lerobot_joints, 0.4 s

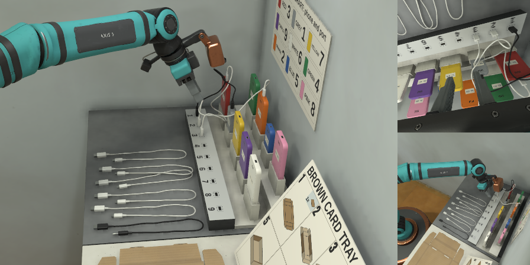R joints -7 10 90 -21 60 49, 838 25 208, 38 -27 -88, 57 82 0, 34. Base. Camera -73 -940 976, 57 60 -56, 74 -67 3
{"j1.pos": -7.0, "j2.pos": 9.7, "j3.pos": 90.1, "j4.pos": -21.1, "j5.pos": 60.1, "j6.pos": 48.9, "grip.pos": 31, "forward.pos": 0.0, "left.pos": 0.0, "turn_left.pos": 0.0}

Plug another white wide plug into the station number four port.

{"j1.pos": -8.0, "j2.pos": 9.8, "j3.pos": 92.7, "j4.pos": -6.3, "j5.pos": 71.3, "j6.pos": 44.1, "grip.pos": 31, "forward.pos": 0.0, "left.pos": 0.0, "turn_left.pos": 0.0}
